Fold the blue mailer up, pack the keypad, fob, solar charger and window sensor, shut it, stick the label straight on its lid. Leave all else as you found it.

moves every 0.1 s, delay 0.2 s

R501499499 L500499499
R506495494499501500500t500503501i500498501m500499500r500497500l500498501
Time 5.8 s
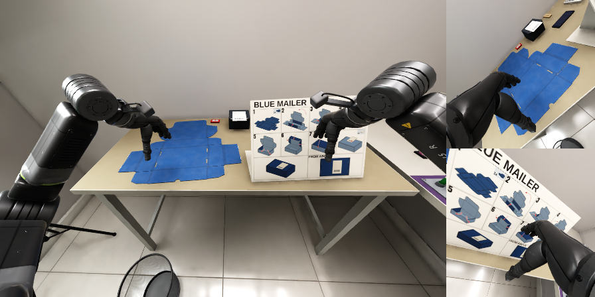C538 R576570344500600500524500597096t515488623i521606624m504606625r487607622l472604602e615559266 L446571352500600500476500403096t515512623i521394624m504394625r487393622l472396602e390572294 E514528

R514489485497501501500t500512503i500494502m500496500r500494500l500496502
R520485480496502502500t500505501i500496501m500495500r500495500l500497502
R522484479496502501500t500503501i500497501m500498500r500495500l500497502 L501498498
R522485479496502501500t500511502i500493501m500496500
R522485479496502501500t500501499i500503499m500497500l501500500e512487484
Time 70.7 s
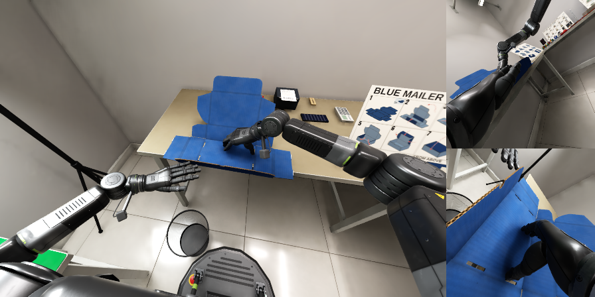C549 R517623357504598522403499523096t515488623i521607623m504606625r487607622l472603603e596572292 L463631319563576517426565486029t555396574i527357597m505347602r483358601l460378587e376593246 E510543

Lt500516511i490542528m499551524r501527516l500507507
Lt492530514i490573528m500594505r504576512l506544517
Rm503491503 Lt479541508i495578514m502594465r507596475l514575497
Lt470543496i500552501m502556453r506569447l515569467
Lt476532495i501522497l505538459
Ri500502499m502491502 Ll505509472
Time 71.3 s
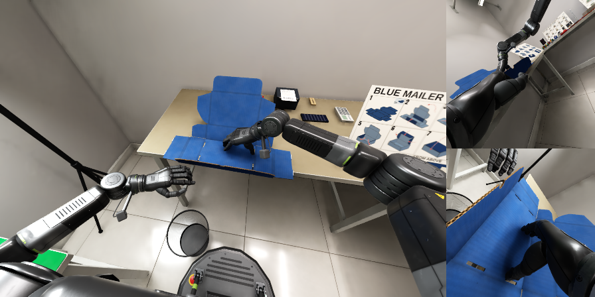C549 R517623357504598522403499523096t515488623i521607623m504606625r487607622l472603603e596572292 L463631319563576517426565486000t546423588i516426629m504440609r487434613l473424605e376593246 E510543

Ri500499500 Lt493506498i500504499m500500495r500500495
Rt500504500m502491501 Lt498501498i500503499l501500495
L497494507498498500500t498501498i500503499l501499498e497493504
Rm502492501 L487482520495494501500t499501498i500502499e491482510
Rt501505501 L478473530493491502500
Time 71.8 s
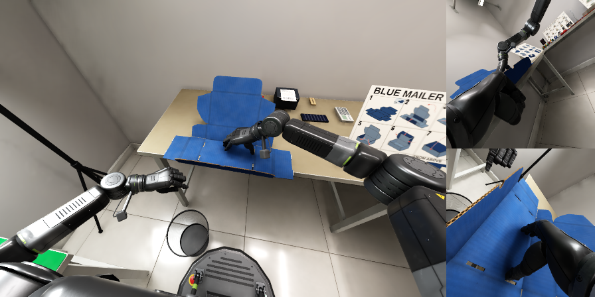C549 R517623357503598522403498523096t515488623i521605624m504606626r487607622l472603603e596573291 L462631319563576517426565486000t522455582i517449625m506456576r490460566l477462561e376593246 E510543

L476470534492490501500e492481512
L478471535492490501500e495484514
Ri500503499 L482475536492490502500
L489479540492490502500
L498485546492489503500e507501530
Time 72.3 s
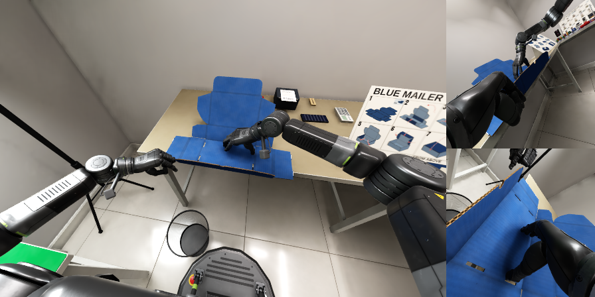C549 R517623357504598522403498524096t515488622i521604625m504606626r487607622l472603603e596573292 L452619334559579517428561467000t521456580i517452624m506456575r490460566l478461559e372583253 E510543

Ri501502499 L505490550492489503500e513509535
Ri501502499m502492501 L509492551493489503500e516508539
L510494551493488503500e517504539
L512498550493488503500
Rt502505501m502493501 L514503549493488503500
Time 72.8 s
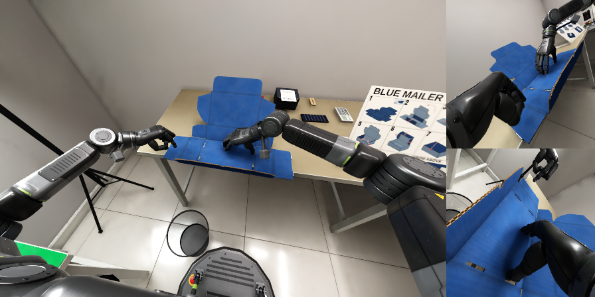C549 R517623357504598522403499524096t515489622i521605624m504606625r487607622l472603603e596573291 L450611358552584515434551445000t521456580i517452624m506456575r490460566l478461559e377582270 E510543

L516507548494487504500
Ri501504498 L518510544494486504500
L520512537493486504500
L521514526493486505500
L523517513493485506500
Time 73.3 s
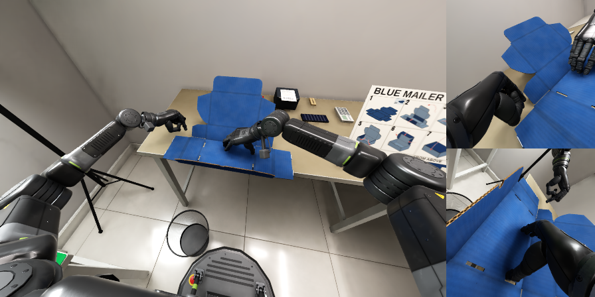C549 R517623357504598521403499524096t515489622i521605624m504606625r487607622l472603603e596572291 L457613384544589514447539425000t521456580i517452624m506456575r490460566l478461559e390585290 E510543

L520512499494486506500
L512498484496490504500
Rm501492502 L506486475
L506481471500498500500i499497501
Ri500504498 L511482471501499499500
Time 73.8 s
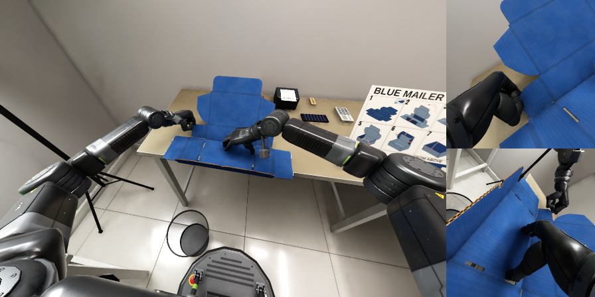C549 R517623357504598521403499523096t515489622i521605624m505606625r487607622l472603603e596572291 L465619390534593513463526411000t521456580i517452624m506456575r490460566l478461559e396584297 E510543

Ri500504498 L517484475503499499500
L522488480503498499500i500499500
Ri500505498 L527493484503497499500i500501500
Rt501504501i500505497 L530497489504497499500
Rm501492502 L530501494505496498500i501505499
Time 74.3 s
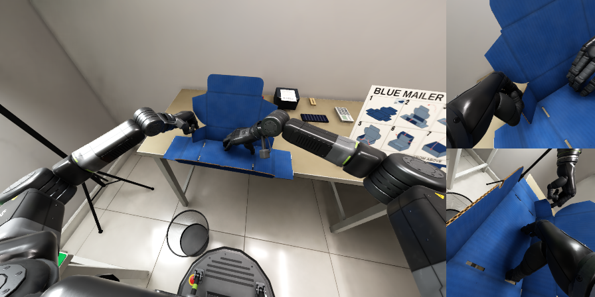C549 R517623357504598521403499523096t515489622i521605624m504606625r487607622l472603603e596572291 L472610376534593517468529410000t521456580i517448625m506456575r490460566l478461559e391584292 E510543

Ri501505497 L529505499506496498500
L526509503508497498500i501505498
L522510507509497497500e518519500
Ri501505497 L518511509509497497500i500503499e517519498
L508506505504499499500i500499500
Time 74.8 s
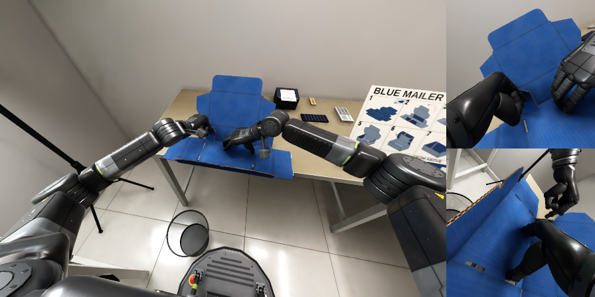C549 R517623357504598521403499523096t515489622i521607624m504606625r487607622l472603603e596572291 L485610373535590528474538411000t521456580i517453624m506456575r490460566l478461559e400594294 E510543

L491494495495502502500
L474485490489504504500
L462486493488505504500i500500499
Rm501493501 L458492496491507502500i500499500
L459498495497510500500
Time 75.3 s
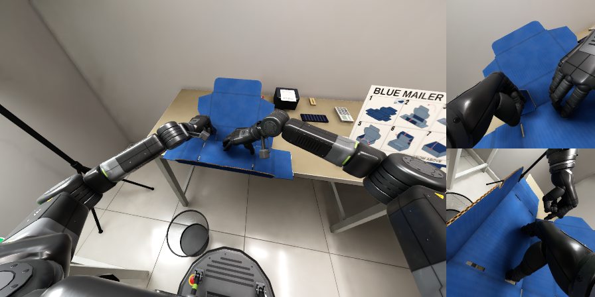C549 R517623357504598521403499523096t515489622i521608623m504606625r487607622l472603603e596572291 L486611374535589529474539411000t521456580i518456623m506456575r490460566l478461559e398592294 E510543

L462501488502512499500
L466503479505515498500
Ri500504498 L471503474506516497500
Rm501493502 L475502475506515496500e478481471
L478501477505515497500e485492473
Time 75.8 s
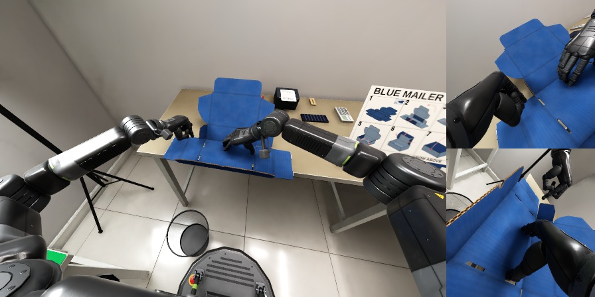C549 R517623357504598521403499523096t515489622i521608623m504606625r487607622l472603603e596572291 L465610367539590519457536417000t521457580i518456623m506456575r490460566l478461559e381577283 E510543

Rt502504501 L479500477506515497500e489499474
L481499477507516497500
L482499476507517497500
L482497475508518497500
L486499476508518497500e498509484
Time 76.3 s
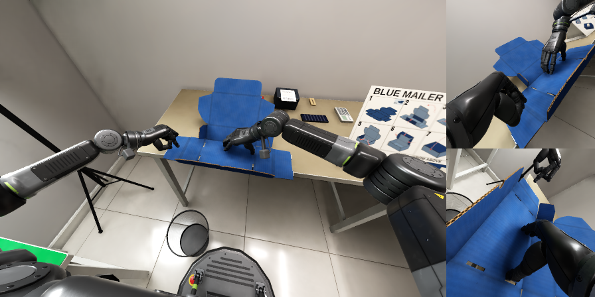C549 R517623357504598522403499523096t515489622i521608623m504606625r487607622l472603603e596573292 L452611355549586517439547437000t521457580i518456623m506456575r490460566l478461559e372571268 E510543

L490500477508519497500e503522486
L493502478508518497500e506528489
Rt503504501 L493503478508518497500
L496502485505512498500
L499501494501505499500
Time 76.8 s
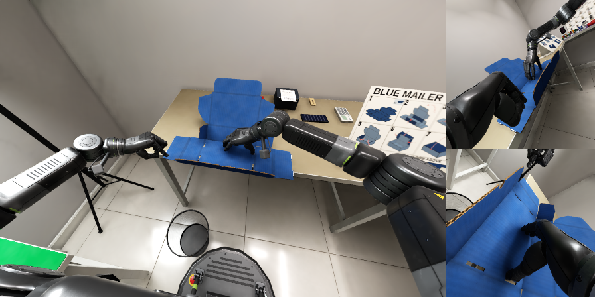C549 R517623357504598522403499523096t515489622i521608623m504606625r487607622l472603603e596572292 L445610342558580513426559468000t521457580i518456623m506456575r490460566l478461559e372578260 E510543

hold
Rm502493502
hold
hold
hold
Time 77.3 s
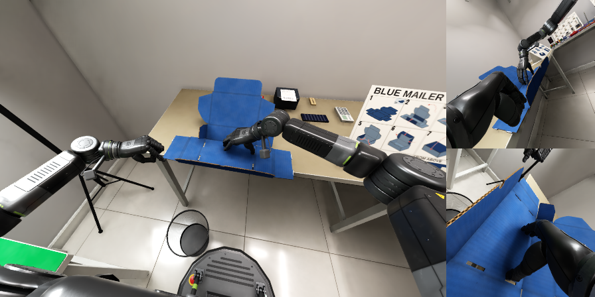C549 R517623357504598522403499523096t515489622i521608623m504606625r487607622l472603603e596572292 L444610338561578510424562478000t521457580i518456623m506456575r490460566l478461559e372581258 E510543

hold
hold
hold
Rm502493501
hold
Rt503504501
hold
Ri500503498
hold
hold
hold
Ri501504498
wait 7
Ri500504498 Lt500499500i499498501
Lt500498507i498488504
Rm501494502 Lt498509531i497468506
Lt495535543i496455503
Lt495553533i499451497l501500500
R503510498 Li500467495
Lt498526500
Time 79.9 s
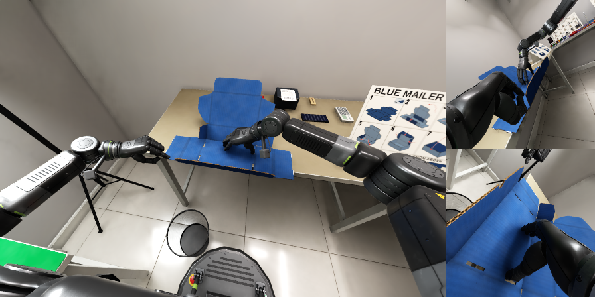C549 R517623357504598522403499523096t515489622i521607623m504606625r487607622l472603603e596572292 L444611338561579510424562478008t519465610i515428629m506456575r490460566l478461559e372581258 E510543

Lt499510498
Rt504504501 L501499500
hold
L507499499501501499500
L525499493502505497500
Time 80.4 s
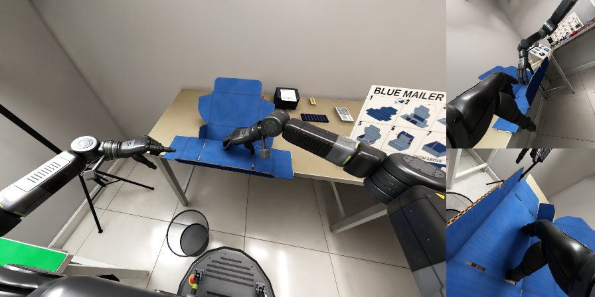C549 R517623357504598522403499523096t515489622i521607623m504606625r487607622l472603603e596572291 L444610338561579510424562478071t515512623i515395624m506456575r490460566l479461559e372581258 E510543

L542499487502509495500
L548498486503510494500e514523511
L544500493503509494500e517523515
L531504515
Rm502493501 L519505534
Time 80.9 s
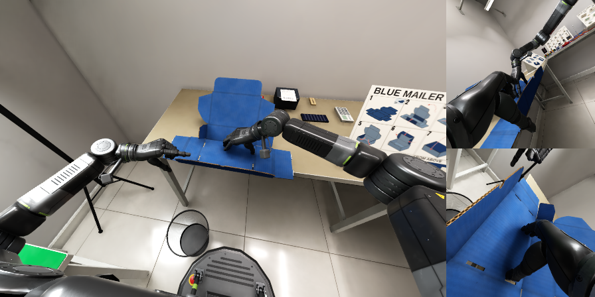C549 R517623357504598522403499523096t515489622i521608623m504606625r487607622l472603603e596572291 L461610332568573505427568490072t515512623i515395624m506456575r490460566l479461559e377588261 E510543

L513496540
L513488536500500500500
L516487527
L521489519
L525492512e512500517
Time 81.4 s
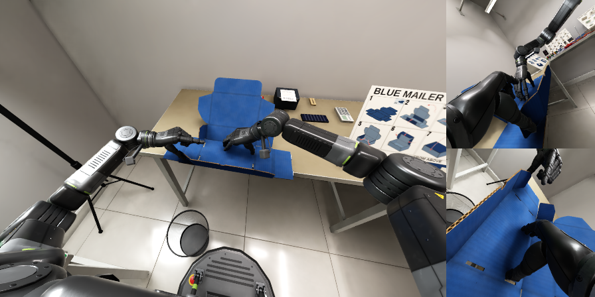C549 R517623357504598522403499523096t516489622i521608623m504606625r487607622l472603603e596572291 L471609349570572503429570493072t516513623i515395624m506456575r490460566l479461559e389597277 E510543

L528494507
Ri500503498 L529496500
L528499494t498498501
Rm501494502 L526502488
L523504484
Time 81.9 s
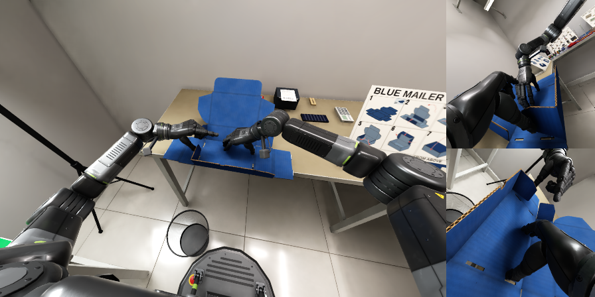C549 R517623357504598521403499523096t516489622i521607623m504606625r487607622l472603603e596572291 L485606353569572504428569493073t515514623i515395624m506456575r490460566l479461559e396598286 E510543

L519506481t500497501
L515506480t501498501
L509506483t502498501
L502503492
L493496510t502500500e499495505
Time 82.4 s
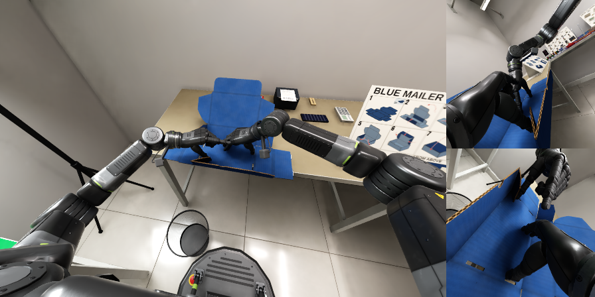C549 R517623357504598522403499523096t516489622i521607624m504606625r487607622l472603603e596572291 L495608344569572504428569493071t513511623i515395624m506456575r490460566l479461559e397602284 E510543

L485491523
Ri501504498 L478491525
L472494519t501502500
L468497514t500501500
L471498509t500501500
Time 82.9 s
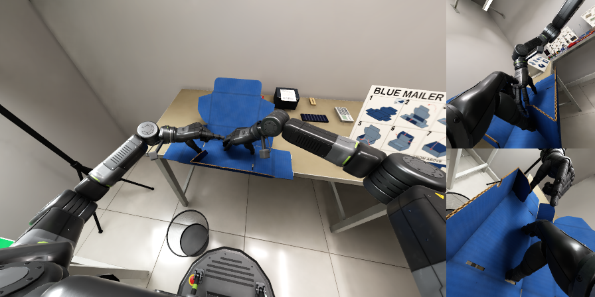C549 R517623357504598521403499523096t516489622i521607624m504606625r487607622l472603603e596572291 L487606351570572504429570493071t515511623i515395624m506456575r490460566l479461559e397600286 E510543

L483499504
hold
hold
hold
hold
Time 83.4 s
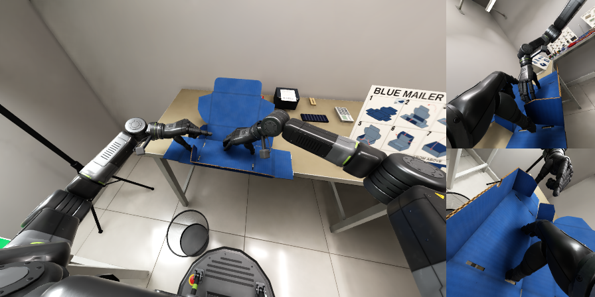C549 R517623357504598522403499523096t516489622i521607624m504606625r487607622l472603603e596572291 L477606354570572504429570493072t515512623i515395624m506456575r490460566l479461559e395598285 E510543

Ri500504498
hold
Rm501494501
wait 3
R502500497 L502494501500501504500
R502490496499501499500 L503488502501501507500
R502480496499502500500t502501500 L504485503502501508500
R503472495499503501500t498497500i500499500m500502500e506484500 L504485501502501508500e497483511
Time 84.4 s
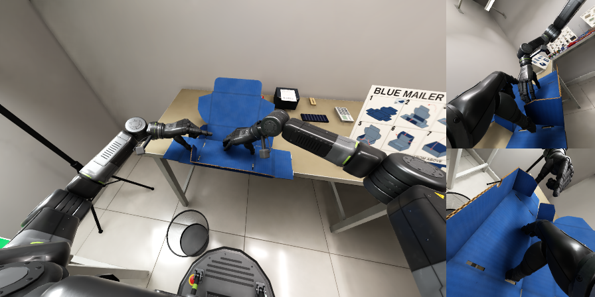C549 R517623357505598521403500523096t517490623i521607623m504606625r487607622l472603603e596572291 L477605354568573503427568493072t515512623i515395624m506456575r490460566l479461559e395597286 E510543

R509468489499505503500t497496500m499505499e515483495 L503486500501501508500
R518465484498507504500t497497500i500499500m499505499 L502486501501501509500
R523464481497508505500 L503487502501501509500
R524466482497509506500 L505487503502501509500
R527480484497511508500 L514492502503503511500
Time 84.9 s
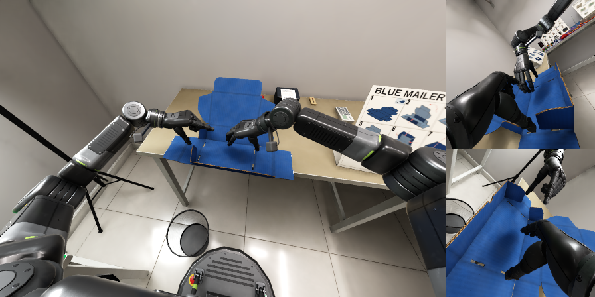C549 R521609352503598518405497531096t516488623i521602625m504605626r487607622l472603603e603565288 L478598355556583504417556496072t515512623i515395624m506456575r490460566l479461559e394589291 E510543

R530494487496513509500 L524496502504504514500
R532501488496515509500 L528499503504505516500
R533501488497515509500e525503469 L528500503505505516500
R533500488497515510500e525502466 L526503503505505516500
R532501488497514510500e522500467 L524508502505505516500
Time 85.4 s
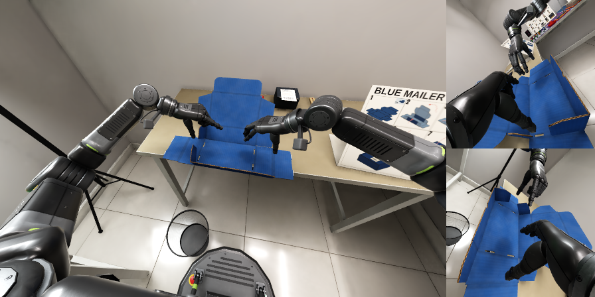C549 R536600344492599513415486552096t516488623i521601626m504606625r487607622l472603603e618564275 L486595357536593506407536504072t515512623i515395624m506456575r490460566l479461559e400582302 E510543

R531502488496514509500e520501467 L518523502504505516500
R529502492497515509500 L511537502504505514500
R521507508499516508500 L507540502503504510500
R512512525501516507500 L506534501502503507500
R507515533501516507500 L504529501
